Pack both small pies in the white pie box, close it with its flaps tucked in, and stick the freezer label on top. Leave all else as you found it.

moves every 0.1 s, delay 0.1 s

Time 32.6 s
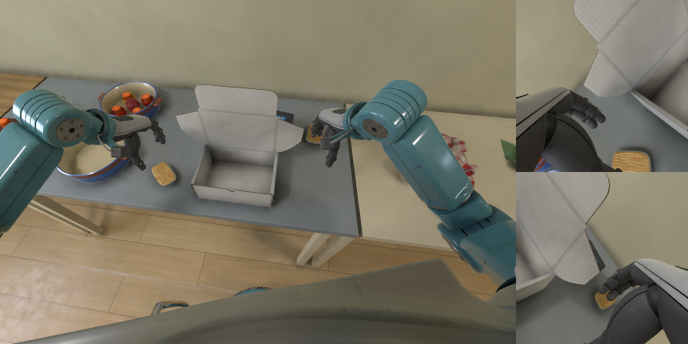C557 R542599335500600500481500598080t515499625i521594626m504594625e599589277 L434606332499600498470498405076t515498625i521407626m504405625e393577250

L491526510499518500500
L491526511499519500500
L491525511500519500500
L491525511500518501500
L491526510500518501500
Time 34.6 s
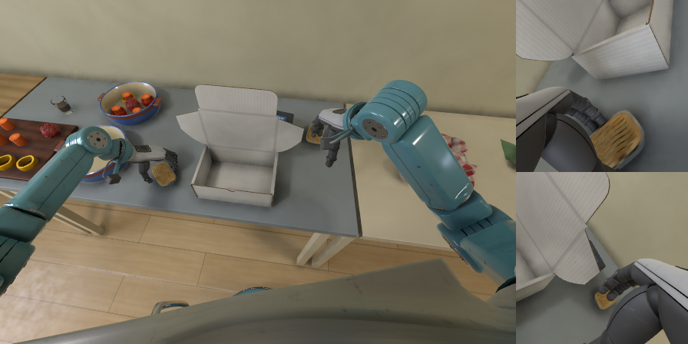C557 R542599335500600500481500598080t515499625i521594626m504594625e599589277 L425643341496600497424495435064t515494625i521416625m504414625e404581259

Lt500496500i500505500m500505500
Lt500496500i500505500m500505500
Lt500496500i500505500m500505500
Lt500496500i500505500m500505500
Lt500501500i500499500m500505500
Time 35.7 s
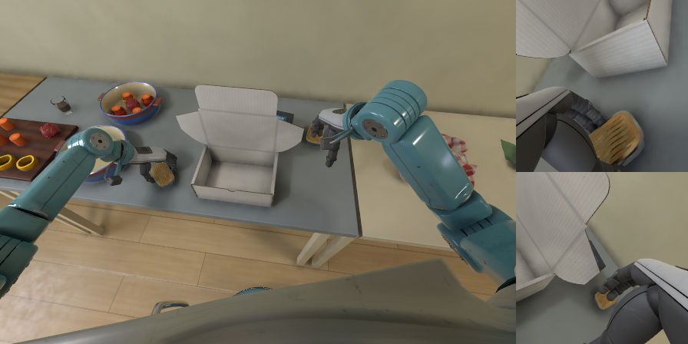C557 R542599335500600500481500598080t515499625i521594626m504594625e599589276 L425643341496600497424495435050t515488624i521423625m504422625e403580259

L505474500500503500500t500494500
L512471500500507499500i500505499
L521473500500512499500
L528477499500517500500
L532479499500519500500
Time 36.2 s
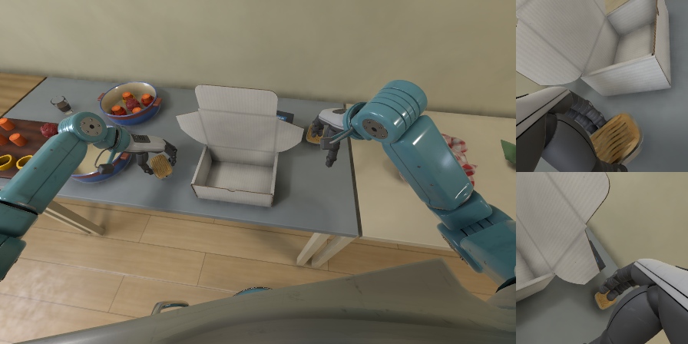C557 R542599335500600500481500598080t515499625i521594626m504594625e599589277 L432630341496600498416496445048t515487624i521425625m504424625e402577262

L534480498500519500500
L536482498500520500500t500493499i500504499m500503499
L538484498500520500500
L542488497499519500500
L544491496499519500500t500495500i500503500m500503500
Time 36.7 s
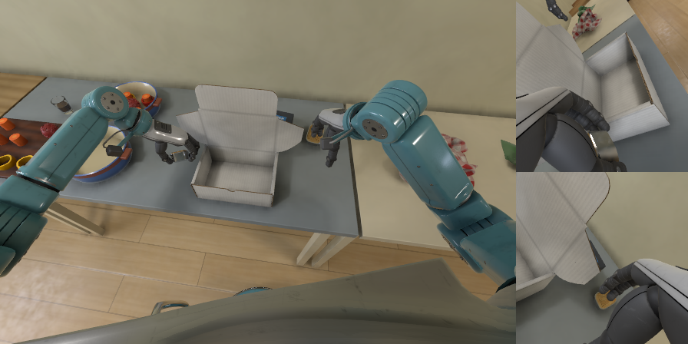C557 R542599335500600500481500598080t515499625i521594626m504594625e599589277 L451620340496600499402496479039t515481624i521429624m504426624e411574272

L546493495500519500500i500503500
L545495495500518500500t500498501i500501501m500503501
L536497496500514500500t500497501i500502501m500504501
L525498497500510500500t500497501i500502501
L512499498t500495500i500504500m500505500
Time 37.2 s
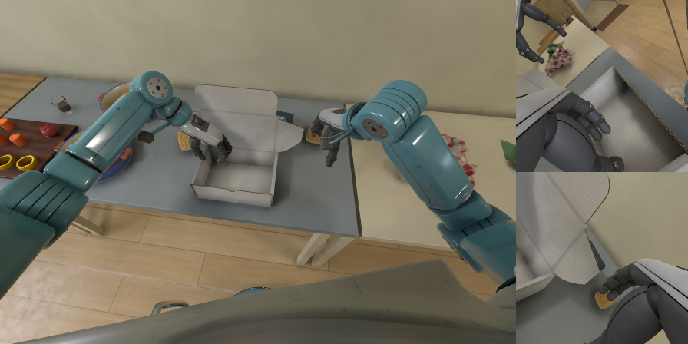C557 R542599335500600500481500598080t515499625i521594626m504594625e599589277 L472617338495600500401495509031t516477625i521431625m504431625e424571280

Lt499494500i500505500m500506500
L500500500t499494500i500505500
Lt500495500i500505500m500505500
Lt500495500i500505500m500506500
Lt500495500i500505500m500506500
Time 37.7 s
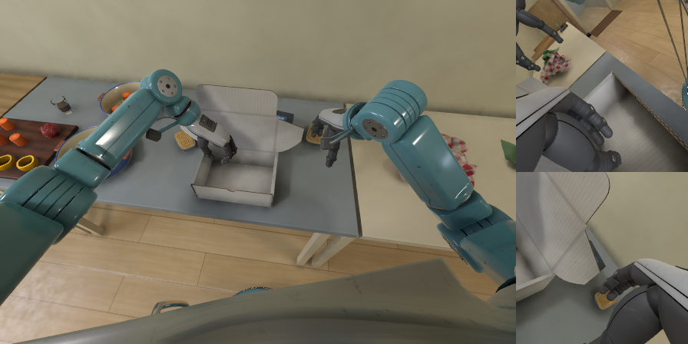C557 R542599335500600500481500598080t515499625i521594626m504594625e599589277 L475617338495600500401495512016t515469625i521438625m504438626e425571280

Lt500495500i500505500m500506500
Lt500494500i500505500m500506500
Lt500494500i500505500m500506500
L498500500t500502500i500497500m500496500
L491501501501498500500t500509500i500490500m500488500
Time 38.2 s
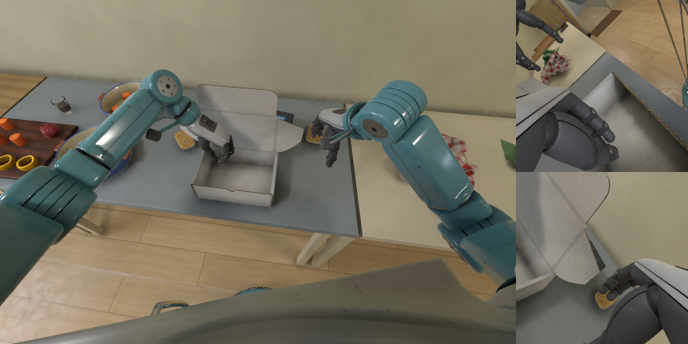C557 R542599335500600500481500598080t515499625i521594626m504594625e599589277 L475617338495600500401495512000t515461625i521445626m504447626e425571280

L482502503503495500500t500516500i500484500m500487500e483501494
L468503504505492500500t500518500i500482500m500486500
L456504505506489501500t500519500i500482500m500485500
L450504506507487501500t500519500i500482500m500483500
L448504507508487501500t500519500i500482500m500481500
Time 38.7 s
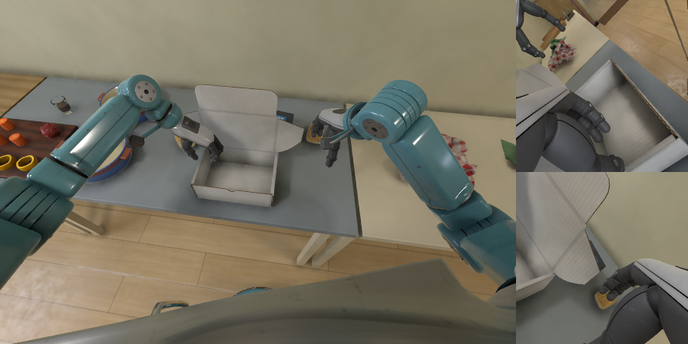C557 R542599335500600500481500598080t515499625i521594626m504594625e599589277 L459618340494600507400494497045t515484625i521422626m504426626e411573272

L448505507508487501500t500514499i500487499m500483499
L449505507507487501500
L450505508507487501500i500497500
L454506511508487501500m500498500
L466510519507488501500
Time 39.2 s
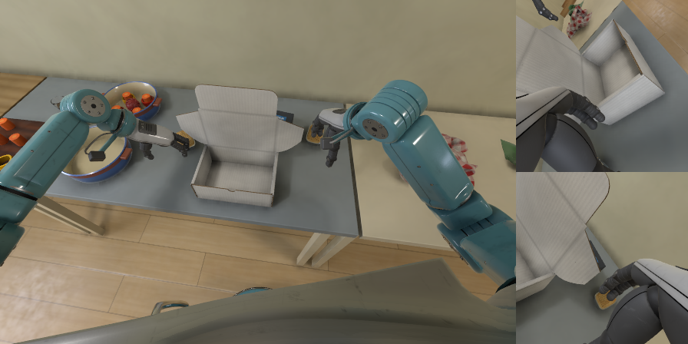C557 R542599335500600500481500598080t515499625i521594626m504594625e599589277 L432621344489598519404494473079t515500624i521406625m504406625e399574261

L479514529506490501500
L492518540505492501500
R500500500500499500500 L500520544504493501500
R500500500 L504516536503494501500
L505510525503496501500
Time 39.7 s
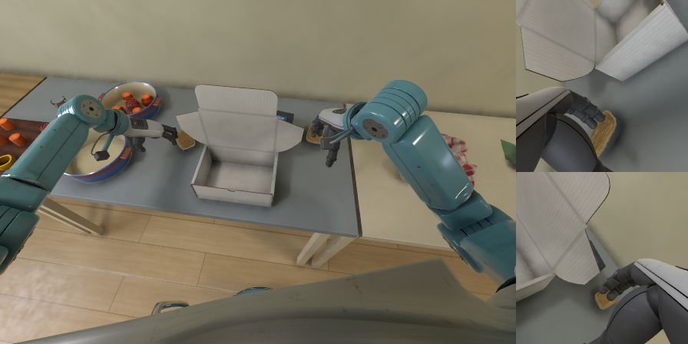C557 R542599334500600500480500598080t515499625i521594626m504594625e599589276 L423629362484596525410497457080t515501624i521406626m504406625e411572273

L504506520502497501500
L503506520502497501500
L507504520502497501500
L518497520503496501500e533476522
L525490519503495501500e527483514
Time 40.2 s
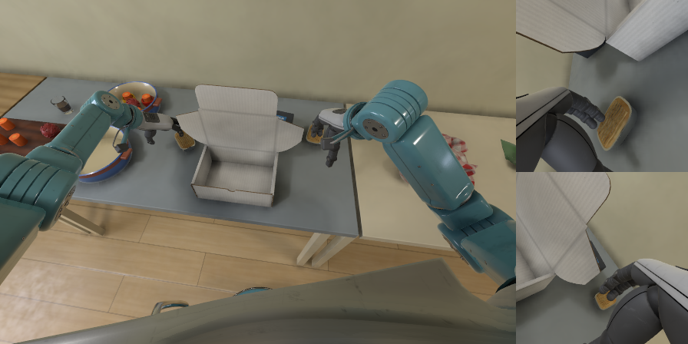C557 R542599334500600500480500598080t515499625i521594626m504594625e599589276 L426632373482594528413498451080t515501624i521406626m504406625e426561286

L523488514502495501500e508501501
L517490508502497500500e495511494
L509496502501499500500e494509495
hold
hold
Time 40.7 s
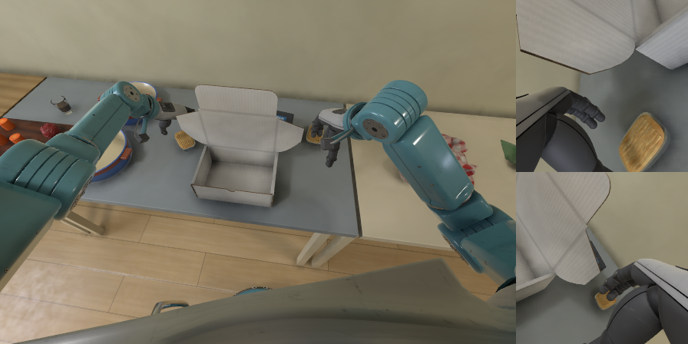C557 R542599335500600500480500598080t515499625i521594626m504594625e599589277 L435628378479593530416498446080t515501624i521406626m504406625e428563285

hold
R500502500 L500501500
R500508500e497510499 L500508500e500512499
R500516500e495520500 L501516500e498527498
R500520501e495526501 L500523500499500500500e497535497
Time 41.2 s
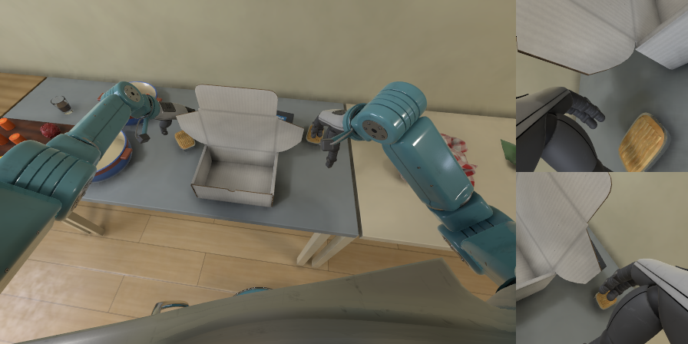C557 R542600334500600500480500598080t515499625i521594626m504594625e598592276 L435629378479593530416498446080t515501624i521406626m504406625e428566285

R500519501e496525502 L499519501e497535497
R500513500e496519501 L500512500e498527497
R500504499e496509500 L500503500e500513498
L500498500501500500500e501503499
hold
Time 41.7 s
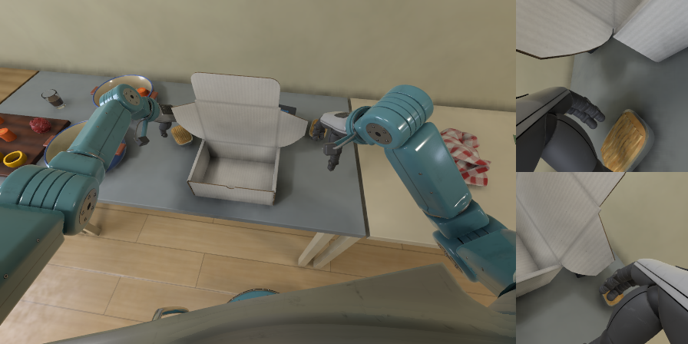C557 R543599332500600500480500598080t515499625i521594626m504594625e597592273 L436628375479593529416498446080t515501624i521406626m504406625e428570281

L500501500
hold
L500503500t500495500i500503500m500504500
L500510500t500494500i500504500m500505500
L500515500500500501500t500494500i500504500m500505500
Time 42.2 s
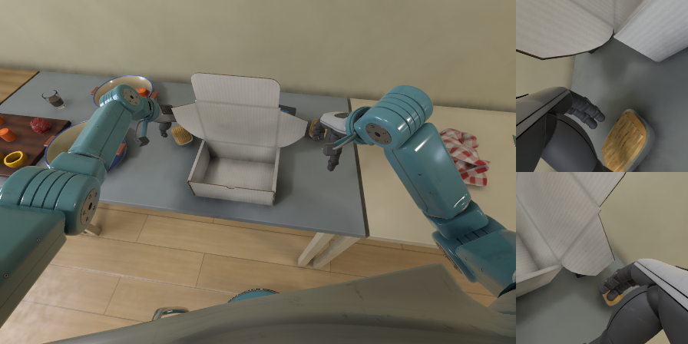C557 R543599332500600500480500598080t515499625i521594626m504594625e597592273 L436629375479593530416499446076t515498624i521407626m504408625e428570281

L500515500t500494500i500504500m500505500
L500511500t500494500i500504500m500505500
L500506500t500495500i500504500m500505500
L500502500t500495500i500504500m500505500
Lt500495500i500504500m500505500
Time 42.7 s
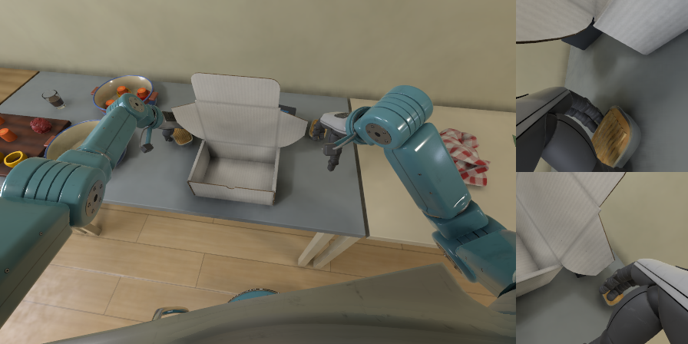C557 R543599332500600500480500598080t515499625i521594626m504594625e597592273 L436635375479593530416498446061t515490624i521413626m504415625e431567283

Li500504500m500505500
Lt500496500i500504500m500501500
Lt500501500i500505500m500499500
Li500505500
Lt499500500i500500499m500501500
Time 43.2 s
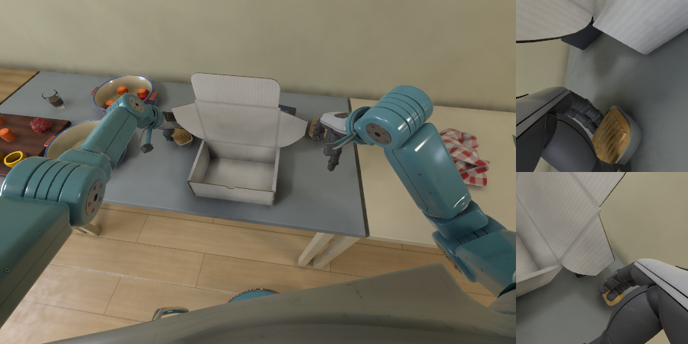C557 R543599332500600500480500598080t515499625i521594626m504594625e597592273 L436635375479593530416498446055t515488624i521420626m504417625e431567283

L500499500t500494500i500501500m500502500
L500497500t500491500i500502500m500503500
L500491500
L499484499500501499500i500505499m500504499
L497477495500502499500
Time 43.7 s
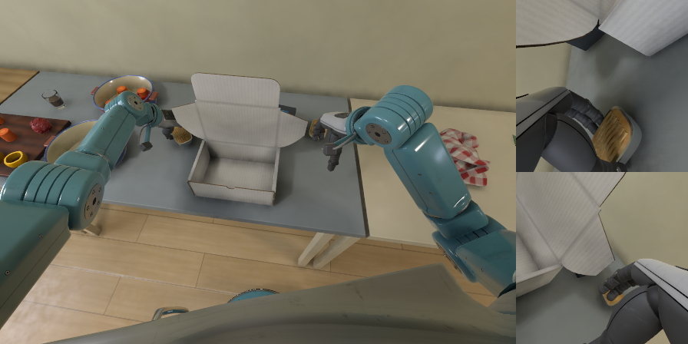C557 R543599332500600500480500598080t515499625i521594626m504594625e597592273 L435631375479593530415498447051t515485625i521420625m504418625e429569282

L492473489500504500500
L484476477499508500500t500494499
L478480467499512500500
L477484461500515500500
L484485459500515499500
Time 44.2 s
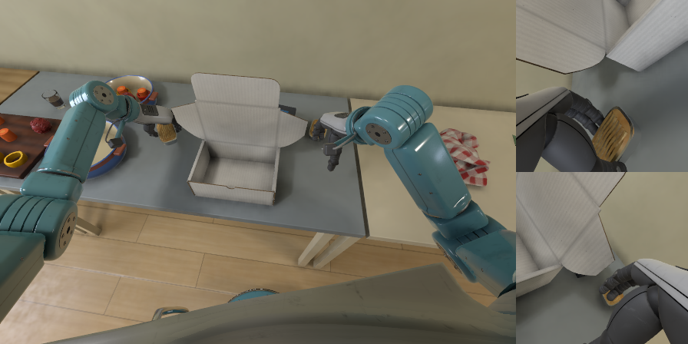C557 R543599332500600500480500598080t515499625i521594626m504594625e597592273 L427619362484593533408498461049t516484624i521421625m504420625e415578270

L500486460500514499500t500494499i500504500m500503500
L516487463500513500500
L531488469499513500500
L541489475499512499500
L547492482499511499500
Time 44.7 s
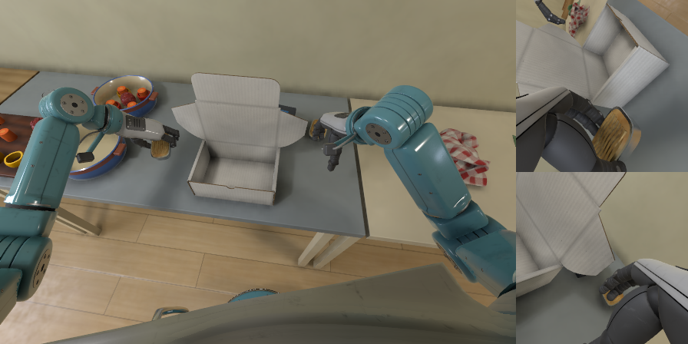C557 R543599332500600500480500598080t515499625i521594626m504594625e597592273 L438612344492593535401498484047t516483624i521422625m504421625e409585259

L550493486500511499500
L551493487500511500500t500494500i499505500m500503500
L550493487500511500500
L549492488500511499500
L545493489500510499500
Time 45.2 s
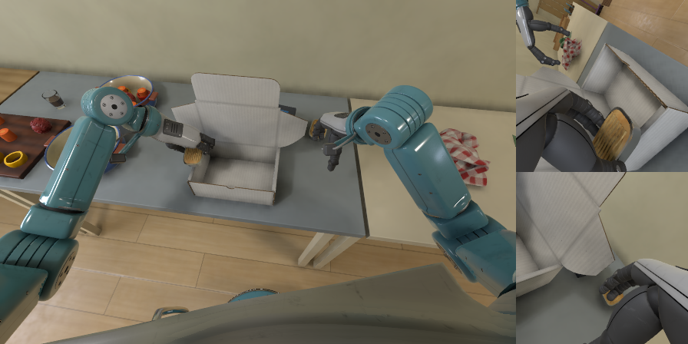C557 R543599332500600500480500598080t515499625i521594626m504594625e597592273 L465609337500593536400498504046t516483624i521423625m504422625e418587263

L534495491500507500500
L521496494500505500500
L510498497
hold
hold
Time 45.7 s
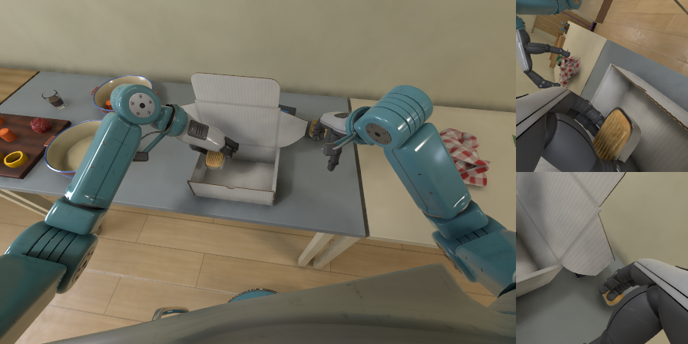C557 R543599332500600500480500598080t515499625i521594626m504594625e597592273 L475607335503593536401498512045t516483624i521423625m504422625e422587265

L500512500
L500526501
L499539501
L500544500
L500541499
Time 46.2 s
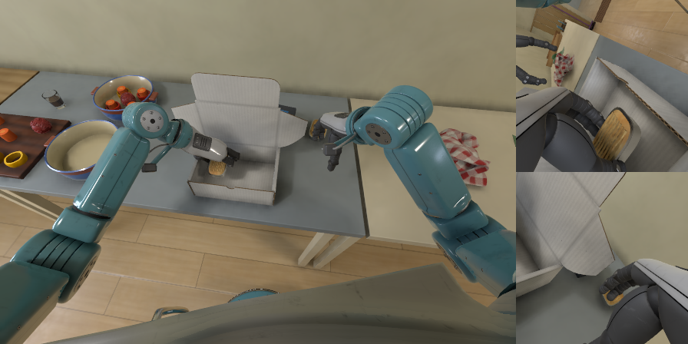C557 R543599332500600500480500598080t515499625i521594626m504594625e597592273 L475622335503593536401498512045t516483624i521423625m504422625e423591261

L500533500
L500523500
L500514500
L500507499
hold
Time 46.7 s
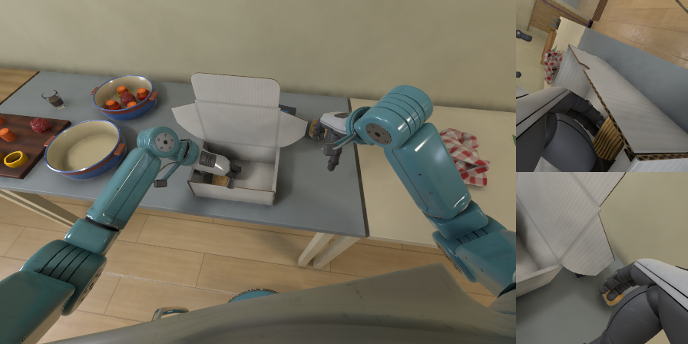C557 R543599332500600500480500598080t515499625i521594626m504594625e597592273 L475633335503593536401498512045t515482624i521423625m504422625e425593258

hold
L500500500
R500500501 Lt500496500i500502500
R503503507501497499500 Lt500499500i500501500m500501500
R506506516501494499500 Lt500501500i500499500m500499500
R510510528501489498500 Lt500501500i500499500m500498500
